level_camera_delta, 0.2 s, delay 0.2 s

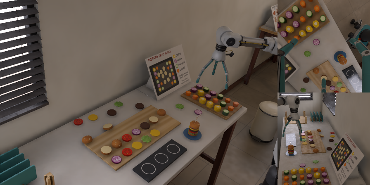R 516 827 1473, 0 100 0, -27 0 -96, 175, tips 0 -96 200, 83 48 200, -83 48 200. Base. Camera 1113, 5 54 84, 100 -9 0

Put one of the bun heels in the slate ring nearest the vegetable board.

R501548500500500500500 B500500500
